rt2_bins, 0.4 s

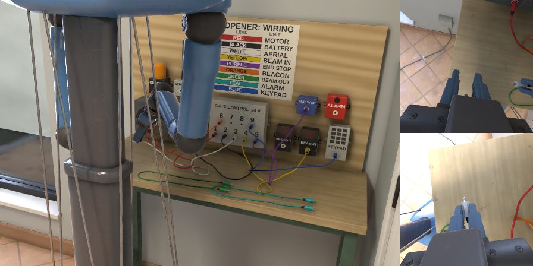R 370 148 122, -1 47 -88, 100 4 0, 13. L 369 310 184, 39 0 -92, 1 -100 0, 27. Base. Camera -986 -597 699, 89 32 -34, 35 -94 3

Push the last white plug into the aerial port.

0 151 90 183 130 128 21 255 128 128 128 128 128 128 183 128 128 128
